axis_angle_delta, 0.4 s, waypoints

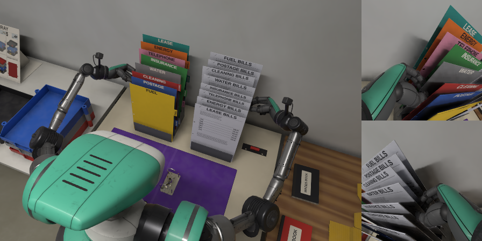R 662 -264 292, -1 91 -41, 100 -2 -7, 6, tips 15 36 125, 24 56 125, 6 57 125, -10 40 66, -22 39 60. L 648 235 270, -4 -91 -42, -100 1 8, 6, tips 15 -36 125, 24 -56 125, 7 -58 125, -10 -40 66, -21 -40 59. Base. Camera -153 -251 1137, 59 20 -78, 35 -94 2

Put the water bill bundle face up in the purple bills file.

right position: -0.2 0.1 -0.2; rotation: -0.22 0.76 0.61 0.3; gripper: 0.0; thumb: 0.0 0.7 0.0; index: 0.0 -0.6 0.1; middle: 0.0 -0.7 0.0; ring: 0.0 0.0 0.0; little: 0.0 0.0 0.0
left position: -0.1 0.0 -0.1; rotation: 0.06 0.82 -0.57 0.1; gripper: 0.0; thumb: 0.0 -0.7 0.0; index: 0.0 0.6 0.1; middle: 0.0 0.7 0.0; ring: 0.0 0.0 0.1; little: 0.0 0.0 0.0
base: 0.0 0.0 0.0
